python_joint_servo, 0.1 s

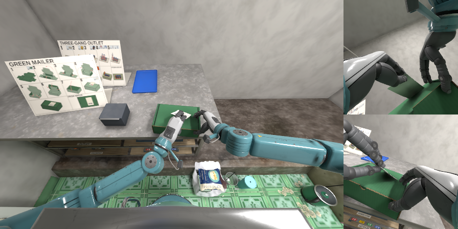R joints 56 55 -87 128 -6 -56 113, 454 -118 930, 29 47 -83, 95 -11 27, 69, tips 15 5 124, 21 89 125, 4 89 126. L joints 17 18 -61 111 103 36 -91, 446 -52 991, 80 -42 -42, -37 19 -91, 0, tips 15 -40 124, 20 -51 126, 5 -51 125. Torso joints 341. Base. Head 0 50. Camera 133 0 1392, 64 0 -77, 0 -100 0
right.servo_j([0.980, 0.953, -1.522, 2.238, -0.104, -0.971, 1.977])
right.gripper.move(0.069)
right.move_thumb(0.015, 0.005, 0.124)
right.move_index(0.021, 0.089, 0.125)
right.move_middle(0.004, 0.089, 0.126)
left.servo_j([0.299, 0.316, -1.058, 1.943, 1.792, 0.624, -1.589])
left.gripper.move(0.000)
left.move_thumb(0.015, -0.040, 0.124)
left.move_index(0.020, -0.051, 0.126)
left.move_middle(0.005, -0.051, 0.125)
torso.move(0.341)
base.move(0.000, 0.000, 0.000)
head.move(0.000, 0.879)

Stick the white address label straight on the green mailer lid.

right.servo_j([0.982, 0.951, -1.527, 2.227, -0.081, -0.964, 1.974])
right.gripper.move(0.067)
right.move_middle(0.003, 0.086, 0.126)
left.servo_j([0.309, 0.307, -1.054, 1.948, 1.825, 0.624, -1.620])
left.move_thumb(0.016, -0.050, 0.120)
left.move_index(0.020, -0.043, 0.122)
left.move_middle(0.005, -0.047, 0.123)
